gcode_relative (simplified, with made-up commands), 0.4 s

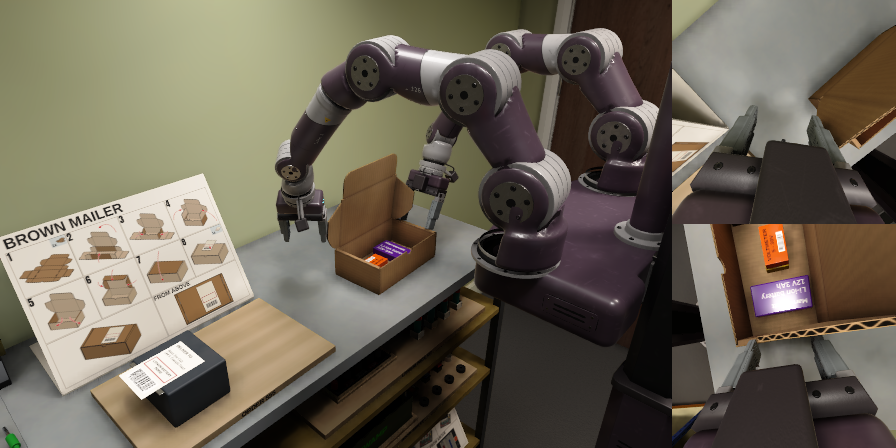R 480 -111 79, -3 42 -91, 100 6 0, 73. L 550 204 133, 25 -28 -93, -74 -67 0, 73. Base. Camera -252 846 682, 66 -60 -46, -69 -73 -3

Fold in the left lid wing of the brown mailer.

T1 G91 G1 X-0.4 Y0.0 Z0.2
T2 G91 G1 X-18.8 Y-28.0 Z-1.9 A-4.8 B-4.1 C-13.1 S73.0
